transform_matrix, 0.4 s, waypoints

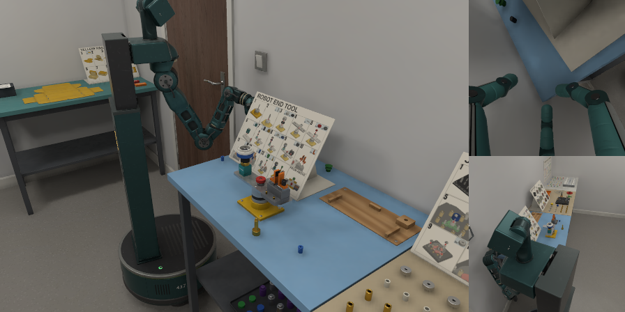R 470 -239 920, 33 -54 -77, -40 66 -63, 53, tips 0 -56 152, 20 12 152, -21 12 153. Base. Camera -225 -1610 1529, 33 84 -44, 93 -37 -2
matrix: -0.852 -0.405 0.332 0.470 -0.524 0.658 -0.541 -0.239 0.000 -0.635 -0.773 0.920; gripper: 0.053; thumb: 0.000 -0.056 0.152; index: 0.020 0.012 0.152; middle: -0.021 0.012 0.153
base: 0.000 0.000 0.000

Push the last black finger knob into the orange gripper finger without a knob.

matrix: -0.833 -0.447 0.326 0.520 -0.553 0.676 -0.488 -0.393 -0.002 -0.586 -0.810 0.907; gripper: 0.052; middle: -0.020 0.012 0.152
